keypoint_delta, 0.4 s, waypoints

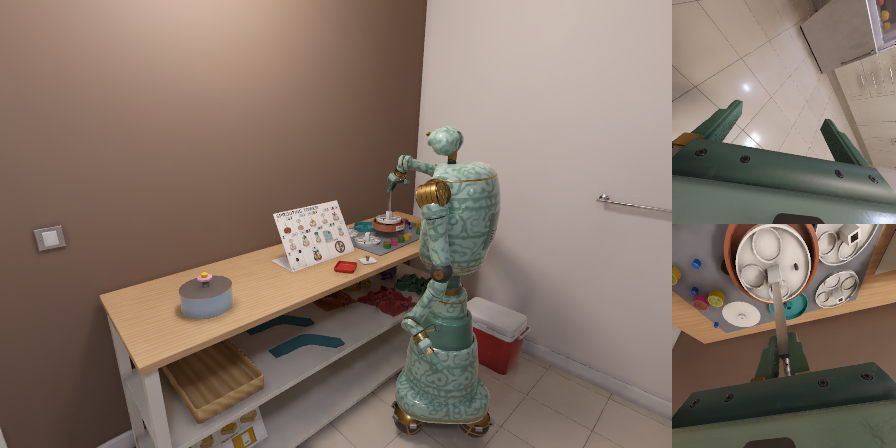R 322 470 2127, -33 86 38, -75 0 -66, 14. L 436 1032 1264, 49 60 -63, -29 -57 -77, 110. Base. Camera 1621, 0 30 95, 100 0 0

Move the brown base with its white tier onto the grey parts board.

R498520497490499492511499510 L500500499501501500501500500 B500500500
